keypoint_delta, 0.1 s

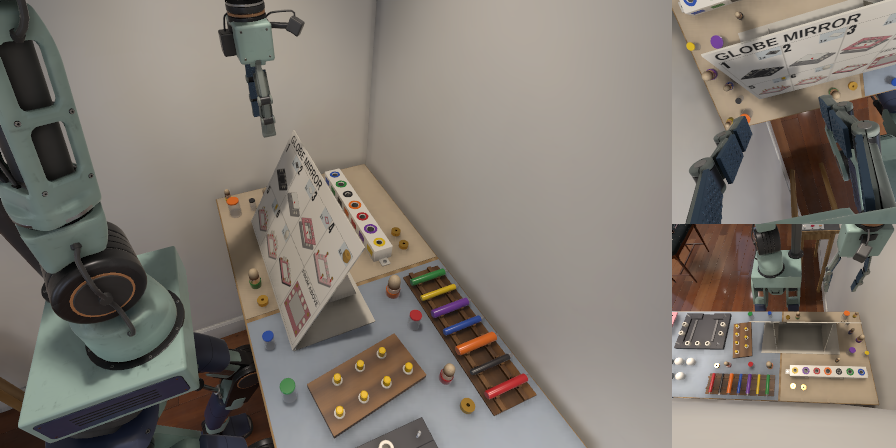R -151 351 671, 0 100 0, 37 0 -93, 79. Base. Camera 714, 0 70 71, 100 0 0

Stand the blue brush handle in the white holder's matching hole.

R547512468512500470488499531 B500500500
